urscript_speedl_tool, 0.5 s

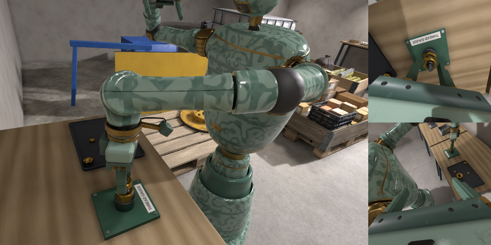R -58 88 928, 31 62 -72, -93 4 -37, 110. L -87 384 380, 0 100 -2, 4 -2 -100, 42. Camera 476, 6 50 86, 99 -13 0

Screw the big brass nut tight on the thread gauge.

speedl(in_tool([0.000, 0.000, 0.000, 0.00, 0.00, 0.00]), a=5) # right
rq_move(0) # right
speedl(in_tool([0.003, -0.002, 0.006, 0.00, 0.00, 0.16]), a=5) # left
rq_move(201) # left
